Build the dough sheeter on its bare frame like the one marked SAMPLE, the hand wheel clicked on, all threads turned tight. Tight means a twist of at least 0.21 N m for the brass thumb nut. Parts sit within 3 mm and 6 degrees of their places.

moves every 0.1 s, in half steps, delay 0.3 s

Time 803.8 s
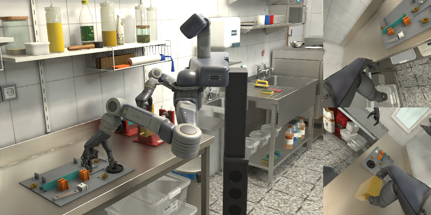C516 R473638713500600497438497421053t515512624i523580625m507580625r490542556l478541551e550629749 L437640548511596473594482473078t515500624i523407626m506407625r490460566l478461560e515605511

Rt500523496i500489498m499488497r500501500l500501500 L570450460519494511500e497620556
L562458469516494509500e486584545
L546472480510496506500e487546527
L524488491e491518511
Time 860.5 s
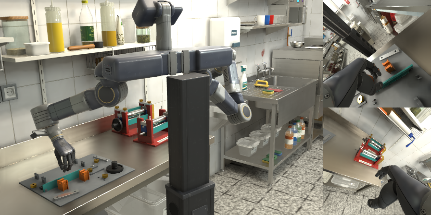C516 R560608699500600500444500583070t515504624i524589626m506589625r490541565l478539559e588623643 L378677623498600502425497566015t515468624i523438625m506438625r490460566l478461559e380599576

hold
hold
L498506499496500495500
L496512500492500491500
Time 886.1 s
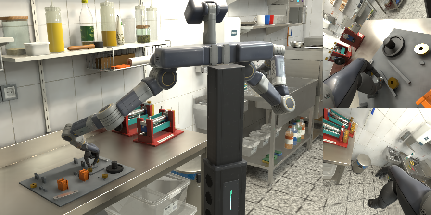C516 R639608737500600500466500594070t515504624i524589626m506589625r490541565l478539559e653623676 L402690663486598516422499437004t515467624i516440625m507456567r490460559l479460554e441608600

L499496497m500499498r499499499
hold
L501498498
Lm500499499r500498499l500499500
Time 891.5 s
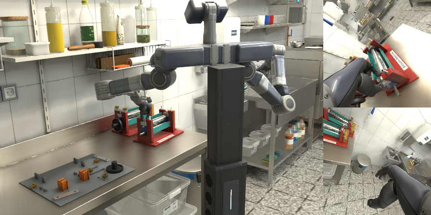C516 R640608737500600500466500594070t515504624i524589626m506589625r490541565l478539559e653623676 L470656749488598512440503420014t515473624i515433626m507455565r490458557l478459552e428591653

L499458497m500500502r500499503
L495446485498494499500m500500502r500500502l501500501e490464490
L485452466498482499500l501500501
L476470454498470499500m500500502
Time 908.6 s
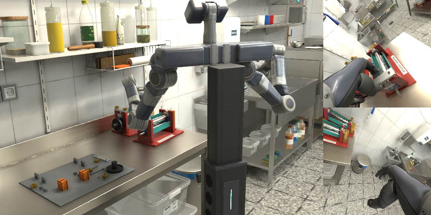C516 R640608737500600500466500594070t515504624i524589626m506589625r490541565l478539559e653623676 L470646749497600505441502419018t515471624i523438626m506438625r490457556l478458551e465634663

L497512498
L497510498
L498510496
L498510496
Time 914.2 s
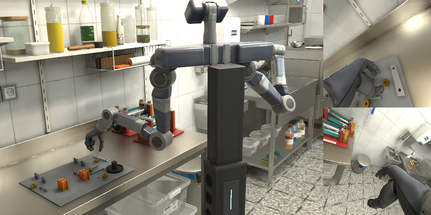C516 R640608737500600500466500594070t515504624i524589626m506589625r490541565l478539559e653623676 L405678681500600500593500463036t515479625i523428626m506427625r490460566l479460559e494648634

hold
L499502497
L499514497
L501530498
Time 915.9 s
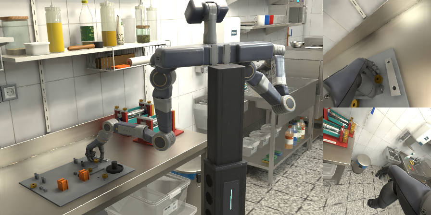C516 R640608737500600500466500594070t515504624i524589626m506589625r490541565l478539559e653623676 L405692680500600500593500464034t515478625i523429626m506428625r490460566l479460559e497649633

Lt502477492i499510496m500509495r500500498l500500498
L499494497t503469487i498514494m500514493r500500497
L499470497t502478492i498510496m500511495l500500497
L502442501t502478492i498512496m500512495r500500497
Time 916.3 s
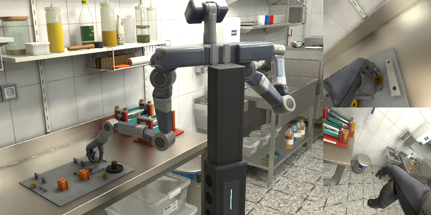C516 R640608737500600500466500594070t515504624i524589626m506589625r490541565l478539559e653623676 L405692680500600500593500464021t515472625i524436626m506435626r490460566l479460559e497649633

L512420516500502500500t502477492m499513495r500500497l501500498
L526412531500506500500l501499498
L537414547500508500500t502474490i498513496m499514494r500500497l500499498
L545422558500508500500t502472489i498514496m500515494l500500498
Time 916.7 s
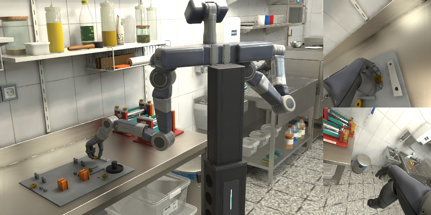C516 R640608737500600500466500594070t515504624i524589626m506589625r490541565l478539559e653623676 L405686681500600500593500464018t516470624i523437625m506435625r490460563l479460556e496649633

L551432567500508500500t503469487i498515495m500516493r500500497l500500498
L554438571501508498500t503470488l500499498e464494514
L556446574501510498500t502471489i498514495m499515494r499499498l500499498e458492520
L558450575500510500500t502473489i498513495m499514494
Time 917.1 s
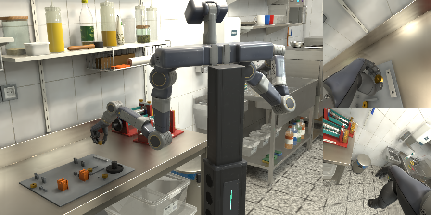C516 R640608737500600500466500594070t515504624i524589626m506589625r490541565l478539559e653623676 L413667691499600500591501459018t515469624i524437625m506435625r491460559l479460554e492648635

L561454577500510500500t502475491i498512496l500499499
L560458579500510500500t502477492m500513495r500499499
L560462579501510498500t502478492i497510497m500512495
L561464582501510498500t502481494i498509497m500510496r500498499
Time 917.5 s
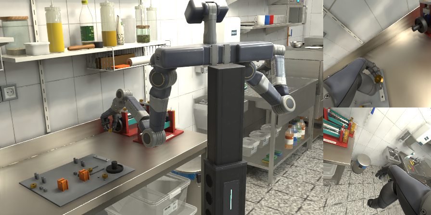C516 R640608737500600500466500594070t515504624i524589626m506589625r490541565l478539559e653623676 L425655707499600500588501453018t515469624i525437625m506435625r490459557l479459552e484647639

L561468582501510498500t502480493i498509497m500511496
L563470583500510500500t502479493i498510497
L564474581500508500500
L564478581500508500500t501485496i498507498m500509497e486466564
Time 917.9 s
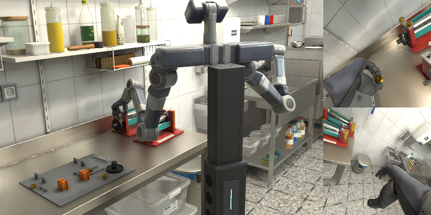C516 R640608737500600500466500594070t515504624i524589626m506589625r490541565l478539559e653623676 L439647725500600500585500447018t515470624i524437625m506435625r490458556l478458551e476643650

L562488580501506498500t501483494i499509497m500510496
L555500573503504499500t501484495i499508498
L536518546t502481494i499509497
L517530519t502477492i498511497m499512495
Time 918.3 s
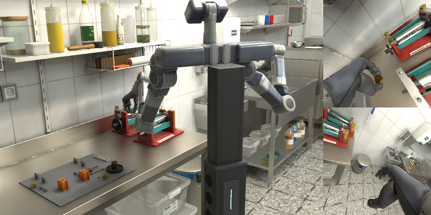C516 R640608737500600500466500594070t515504624i524589626m506589625r490541565l478539559e653623676 L453641743499600500581500441019t515470624i524437625m506435625r490457556l478458551e473636665

L503524502t502479493i498510497
Lt502483495i498508498m499510496
hold
hold
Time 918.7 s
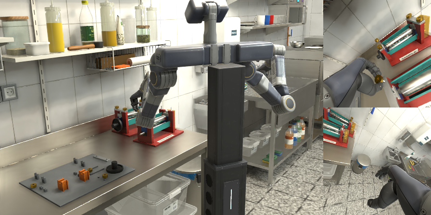C516 R640608737500600500466500594070t515504624i524589626m506589625r490541565l478539559e653623676 L462645755500600500580500440019t515470624i524437625m507435625r490457556l478458551e474633671

Lt501483495m500509496
hold
L498498496
hold
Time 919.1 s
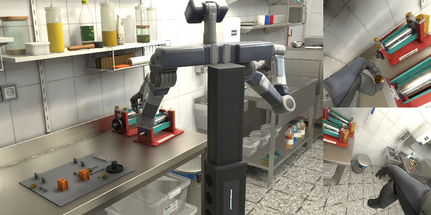C516 R640608737500600500466500594070t515504624i524589626m506589625r490541565l478539559e653623676 L462646755500600501580501440019t516470624i524437626m506436625r490457556l478458551e475634670

hold
hold
hold
L498502499499500502500
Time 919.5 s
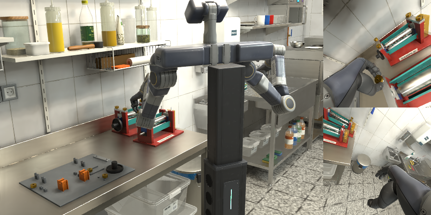C516 R640608737500600500466500594070t515504624i524589626m506589625r490541565l478539559e653623676 L462646755500600501580501440019t515470624i524437626m506436625r490457556l478458551e475634670

L498506499498502503500
L499508497498502503500
L500510496
L499508497
L499508497
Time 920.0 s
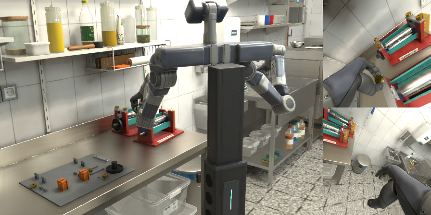C516 R640608737500600500466500594070t515504624i524589626m506589625r490541565l478539559e653623676 L462647755498600500580501440019t515470624i524437626m506436625r490457556l478458551e475634670

L499506497
hold
L498500496
hold
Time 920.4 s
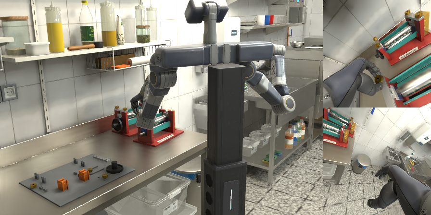C516 R640608737500600500466500594070t515504624i524589626m506589625r490541565l478539559e653623676 L462649755498600499580501439019t515470624i524437626m506436625r490457556l478458551e475635670

hold
Lt500491498i499504499m500504499
Lt501500500i500500501m500501500
Lt500501500i500498500m500498500
L499500497499500497500t500502500i500497500m500497500
Lt500503499i500496499m500496499
L499500497501500498500t500508500i500491500m500492500r500501502l500501501
L498500496501500498500t500515500i500484500m500485500r500503503l501502505
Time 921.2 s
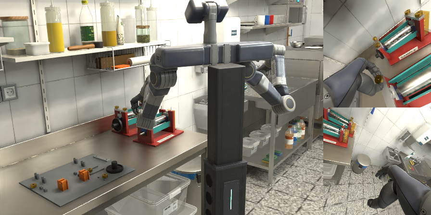C516 R640608737500600500466500594070t515504624i524589626m506589625r490541565l478539559e653623676 L462649755498600499580501439022t516472625i524436626m506435625r490457556l478458551e475635669

L495498497t499516500i500484499m500485500r500502506l500501503
L477500500501500498500i500489499r500501504l501502506
L457502503
L455502506i500499500r500500502
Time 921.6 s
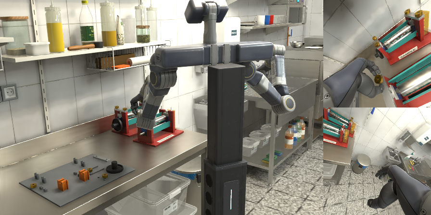C516 R640608737500600500466500594070t515504624i524589626m506589625r490541565l478539559e653623676 L462649755499600499580500439039t516480624i524426626m506426625r490458558l478459553e475635669

L464500514r500500502l500500502
L476500518r500500502
L478498522t502494500r500500502
L485498526t504491501r500500502
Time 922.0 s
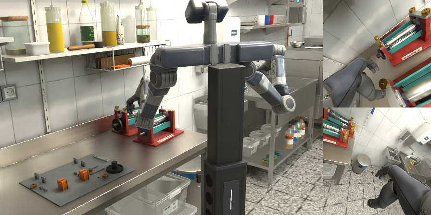C516 R640608737500600500466500594070t515504624i524589626m506589625r490541565l478539559e653623676 L455650756500600499580499439061t514492624i524415625m506416625r490460562l479461558e473634670

L496498528t508490501r500500502
L509498524t511491501
L523500516t512495501
L530500504t510500500
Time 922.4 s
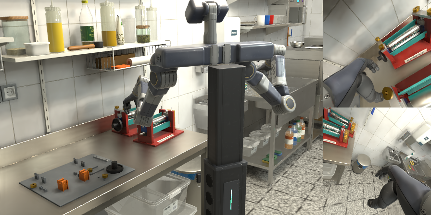C516 R640608736500600500466500594070t515504624i524589626m506589625r490541565l478539559e653623676 L450650760500600499579499439065t508495623i524416625m506415625r490460565l478461559e471631673

L530500492t507504500
L524500482t504507500
L516500477t500510501
L506502474t496512501
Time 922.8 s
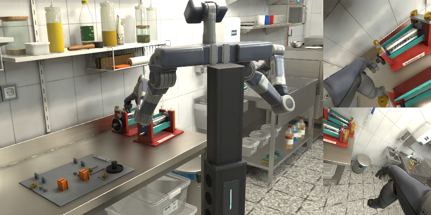C516 R639608737500600500466500594070t515504624i524589626m506589625r490541565l478539559e653623676 L453650764500600500579500439051t517482624i524416625m506415625r490460566l479461559e472630675

L498502471t493512500
L489502475t491510500
L480502479t490506500
L472500488t488500500e487498495
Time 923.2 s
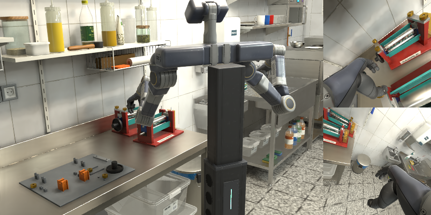C516 R640608737500600500466500594070t515504624i524589626m506589625r490541565l478539559e653623676 L457649761500600500580500439055t525486624i524416625m506415625r490460566l479461559e474632673

L470500499t488495500e485494503
L473500510t490490500e488490509
L481500517t496488500
L492500521t501487500
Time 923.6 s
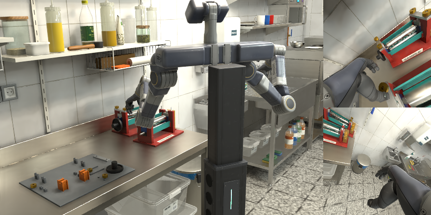C516 R640608737500600500466500594070t515504624i524589626m506589625r490541565l478539559e653623676 L454650758500600499580499440071t519502624i524416625m506415625r490460566l479461559e473633671

L504498521t504489500
L513498517t507492501
L520500509t508496501
L525500501t509500501
